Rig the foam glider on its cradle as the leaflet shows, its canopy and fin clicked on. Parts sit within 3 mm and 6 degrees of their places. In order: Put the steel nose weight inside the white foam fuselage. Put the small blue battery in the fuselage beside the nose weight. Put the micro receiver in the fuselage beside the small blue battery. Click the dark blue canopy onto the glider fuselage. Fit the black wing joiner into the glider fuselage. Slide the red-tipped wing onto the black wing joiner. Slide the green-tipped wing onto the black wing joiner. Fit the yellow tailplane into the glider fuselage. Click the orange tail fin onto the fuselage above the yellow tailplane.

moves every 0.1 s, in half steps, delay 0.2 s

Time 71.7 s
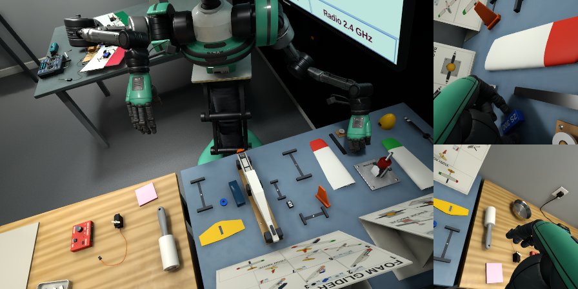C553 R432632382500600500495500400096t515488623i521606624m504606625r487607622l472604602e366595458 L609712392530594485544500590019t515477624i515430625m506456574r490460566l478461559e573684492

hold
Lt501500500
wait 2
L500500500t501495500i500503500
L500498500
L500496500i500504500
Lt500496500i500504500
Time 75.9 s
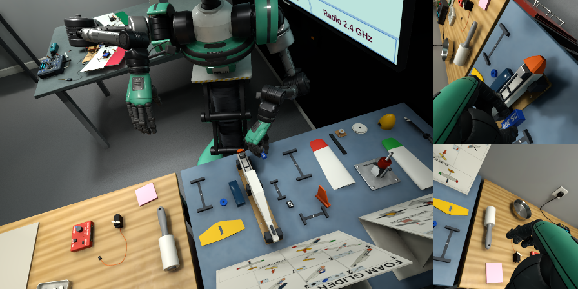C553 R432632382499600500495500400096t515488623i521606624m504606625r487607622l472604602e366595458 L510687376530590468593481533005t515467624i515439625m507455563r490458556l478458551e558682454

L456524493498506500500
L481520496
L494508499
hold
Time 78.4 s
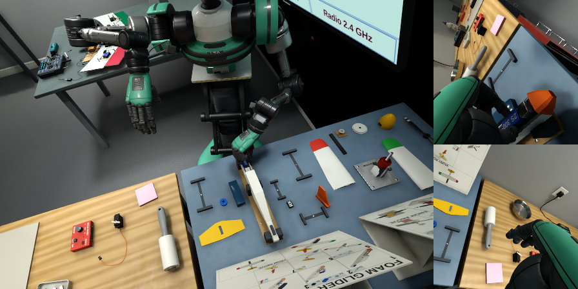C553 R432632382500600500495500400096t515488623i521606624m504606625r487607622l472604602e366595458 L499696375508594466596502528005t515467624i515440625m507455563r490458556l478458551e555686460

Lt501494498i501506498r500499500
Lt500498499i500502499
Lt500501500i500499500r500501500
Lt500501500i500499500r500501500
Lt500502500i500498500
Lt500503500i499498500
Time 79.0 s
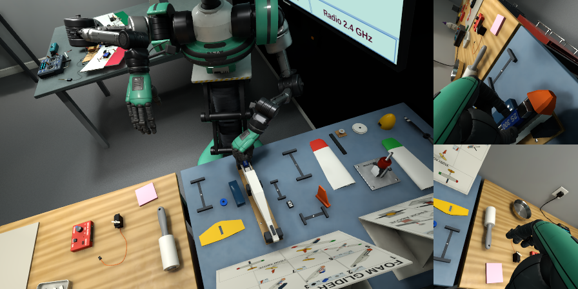C553 R432632382500600500495500400096t515488623i521606624m504606625r487607622l472604602e366595458 L499696375508594466596502528007t515468624i515438625m507455563r490458556l478458551e555686460

Lt500506500i499495500m500500502r500500501l500501501
Li500495500m500499504r500502503
Lt500503500m500501505r500501506l501502505
Lm499502507r500501504l501501504
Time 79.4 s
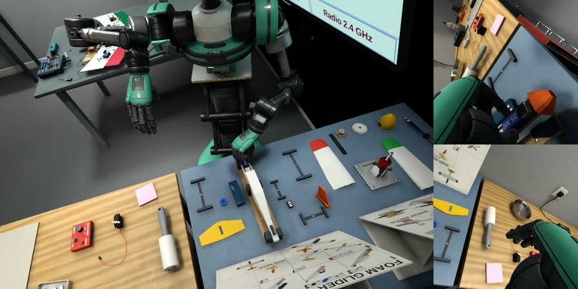C553 R432632382500600500495500400096t515488623i521606624m504606625r487607622l472604602e366595458 L499696375508594466596502528013t515473624i515434625m507455564r490459557l478459551e555686460

L500494500r500500503l501502504
L500474500m500501504r500500502l501501503
L500450500m500500502r500500502e491492477
L500438502m500500502r500500502
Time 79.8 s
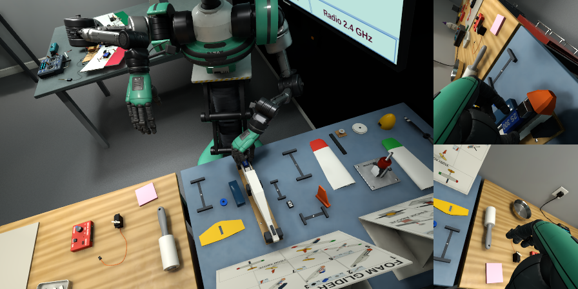C553 R432632382500600500495500400096t515488623i521606624m504606625r487607622l472604602e366595458 L499695375508594466596502528015t515475624i515432625m506457571r490460562l479461556e555686460

L500442502m500500502r500500502l500500502
L500464502r500500502
L500486500r500500502
hold
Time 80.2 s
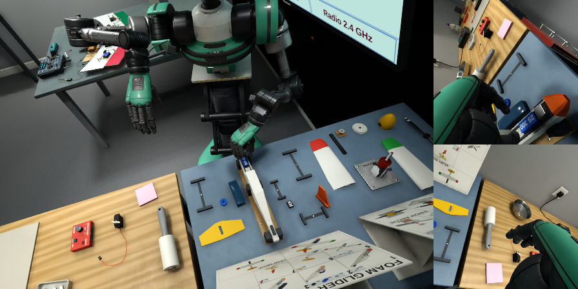C553 R432632382500600500495500400096t515488623i521606624m504606625r487607622l472604602e366595458 L499684375508594466596502528015t515475624i515432625m506457574r490460565l479462559e554684455

hold
hold
L511488485t501502500i500498500
L528482470
L550490447t500502500
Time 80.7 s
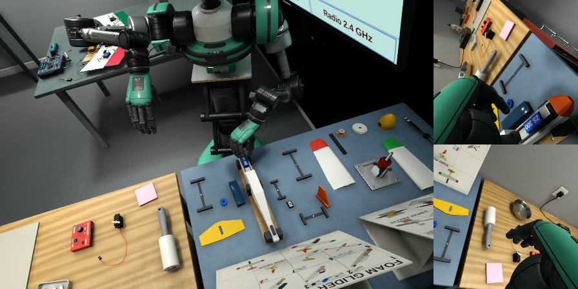C553 R432632382500600500495500400096t515488623i521606624m504606625r487607622l472604602e366595458 L499683375508594466596502528015t515475624i515431625m506457574r490460566l479461559e554683454

L565508431500498498500
L577520419500496498500
L582526414
L584530413502496500500
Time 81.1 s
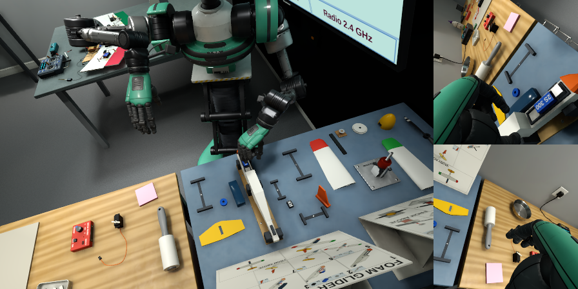C553 R432632382500600500495500400096t515488623i521606624m504606625r487607622l472604602e366595458 L510683364509594466596501529018t515477624i515430626m506457574r490460566l479461559e557679448

L582530414502496498500
L575532419
L567532429498498498500
L550534447
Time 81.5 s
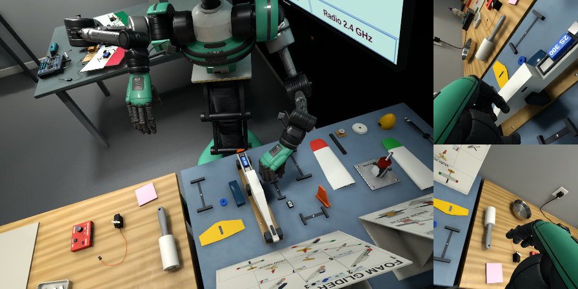C553 R432632382500600500495500400096t515488623i521606624m504606625r487607622l472604602e366595458 L526689346510594468595500531018t515477624i515430626m506457574r490460566l479461559e559672440

L534532464
L515522483
L505508495
hold
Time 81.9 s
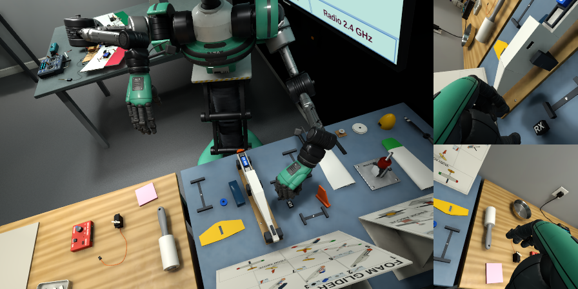C553 R432632382500600500495500400096t515488623i521606624m504606625r487607622l472604602e366595458 L535696336510594468595500531018t515477624i515430626m506457574r490460566l479461559e559668436

hold
hold
L500524500
L502548500500500498500
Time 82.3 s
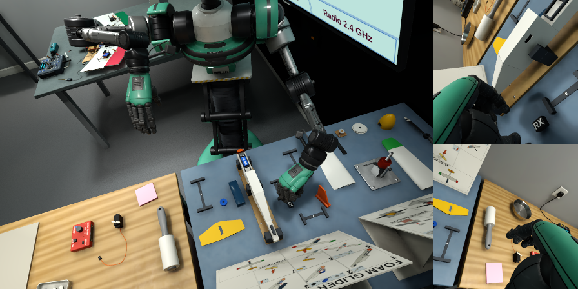C553 R432632382500600500495500400096t515488623i521606624m504606625r487607622l472604602e366595458 L536696336511594467595500531018t515477624i515430626m506457574r490460566l479461559e559668437

L500566502
L500564502
L500552502
L500534500500500498500
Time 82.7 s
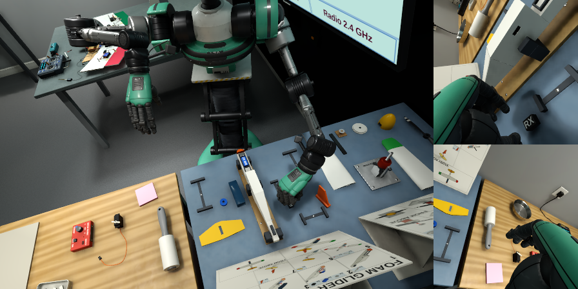C553 R432632382500600500495500400096t515488623i521606624m504606625r487607622l472604602e366595458 L536705336512594467595499531018t515477624i515430626m506457574r490460566l479461559e558670438

L500516500
hold
hold
hold
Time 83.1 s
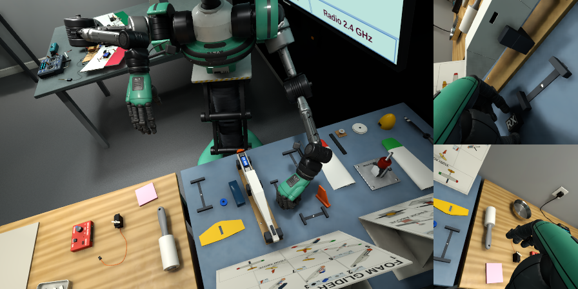C553 R432632382500600500495500400096t515488623i521606624m504606625r487607622l472604602e366595458 L536712336512594467595498531018t515477624i515430625m506457574r490460566l479461559e557671439

hold
hold
Li499500500
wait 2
L502504498500498500500
L500506498500496500500
L500508500
L500510500502498500500
Li501500500
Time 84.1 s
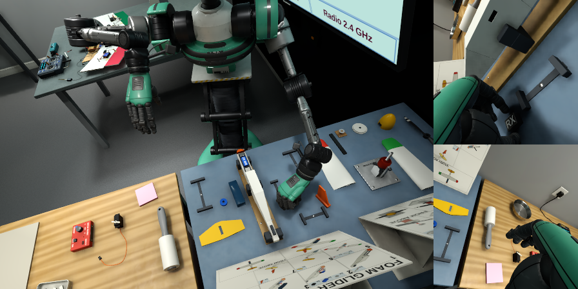C553 R432632382500600500495500400096t515488623i521606624m504606625r487607622l472604602e366595458 L536712336513594467594499533018t515477624i514430625m506457574r490460566l479461559e557671439

L500510500502500500500
hold
Li501499500
Lt501499500
L501506504t500495500i500504500
L501500506i500503500
L502498508t500495500i500504500
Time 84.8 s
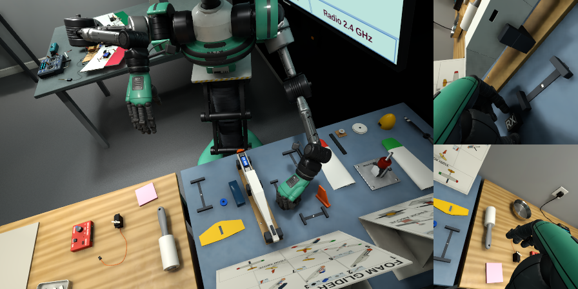C553 R432632382500600500495500400096t515488623i521606624m504606625r487607622l472604602e366595458 L536712336513594467594499533018t515476624i515430625m506457574r490460566l479461559e557671439

Lt500496500i500504500
Lt500496500i500504500
L500498500t500496500i500504500
Lt500496500i500504500
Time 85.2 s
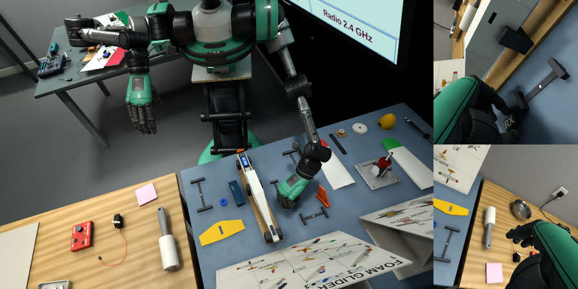C553 R432632382500600500495500400096t515488623i521606624m504606625r487607622l472604602e366595458 L536712337513594468594499533009t515470624i515435625m506457574r490460566l479461559e558672440

Lt500496500i500504500
Lt500496500i500505500
L500496500t500498499i500503499
L502474498t501494498i501507498m500500498r500499498l500499498
